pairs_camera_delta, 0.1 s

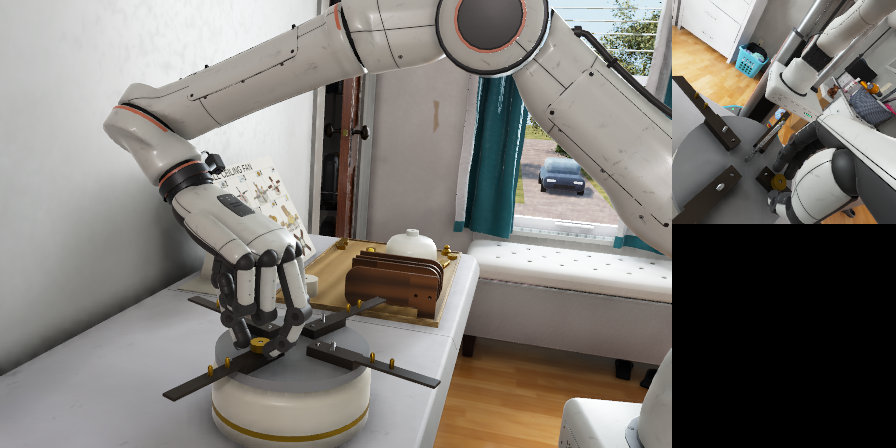R -94 138 731, 1 98 17, 91 6 -40, 27, tips 22 43 176, 34 90 178, 9 90 177, -14 57 93, -30 56 85. Base. Camera 432, 5 -97 -23

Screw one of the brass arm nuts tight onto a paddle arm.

position x=+1 y=+0 z=-2 rotation rx=+1.3 ry=-16.5 rz=-4.1 grip=-1 thumb thumb_x=+0 thumb_y=+0 thumb_z=+0 index index_x=+0 index_y=+0 index_z=+0 middle middle_x=+0 middle_y=-1 middle_z=+0 ring ring_x=+0 ring_y=+0 ring_z=-1 little little_x=+0 little_y=+0 little_z=+0 | base forward=+0 left=+0 turn_left=+0.0
